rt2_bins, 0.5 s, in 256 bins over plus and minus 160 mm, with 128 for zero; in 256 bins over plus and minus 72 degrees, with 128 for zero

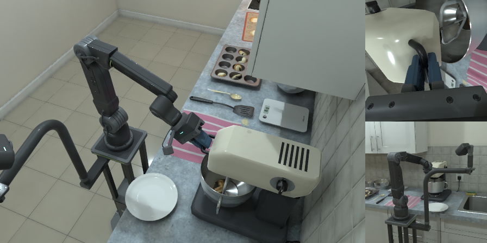R 416 -90 289, 81 0 -58, -58 -2 -81, 11. Camera 551 -638 996, -25 63 -73, 93 36 0

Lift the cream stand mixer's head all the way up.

0 150 128 189 128 128 128 255
